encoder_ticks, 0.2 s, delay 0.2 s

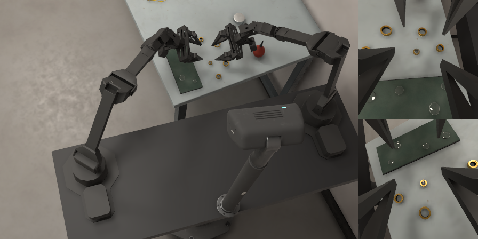R joints 33 11 110 53 42 95, 386 -128 93, 8 68 -73, 99 -12 -1, 66. L joints 46 41 60 -137 -58 -72, 401 -59 99, -14 -69 -71, -98 20 0, 66. Camera -489 350 1705, 36 -14 -92, -27 -96 4
2426,2168,3301,2648,2523,3124,66,2575,2512,2731,493,1388,1227,66

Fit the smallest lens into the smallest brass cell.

done
